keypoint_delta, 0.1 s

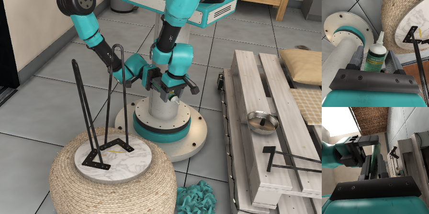R 62 698 1102, 60 6 -80, -5 100 3, 14. L 100 704 1052, -9 99 9, -82 -2 -57, 57. Camera 1221, 5 59 81, 100 -9 0

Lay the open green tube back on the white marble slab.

R500500500499504500500495500 L500500500504501502497501497
